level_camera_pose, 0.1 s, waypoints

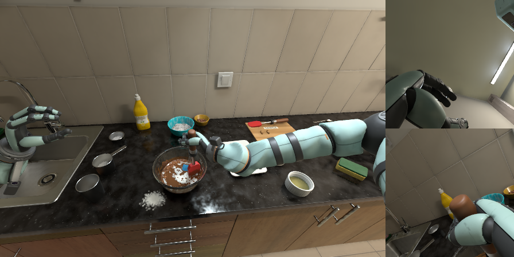R -49 332 375, -97 23 0, 0 1 100, 0, tips 10 54 91, 18 35 61, 4 31 58. L -290 190 273, 95 -5 31, 0 99 15, 30, tips 13 -18 104, 18 -61 106, 3 -60 105. Base. Head -6 33. Camera 565, 0 59 81, 100 -1 0
R488583344403523500500501600000t500500500i500500500m500500500 L428548318595495531500599515030t500500500i500500500m500500500 B500500500 E500500

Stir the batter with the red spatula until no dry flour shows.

R479584352403523500500502600000t504524479i499497494m500500498 L428548318595495531500599515031t500501500i499500500m500499500 E505499
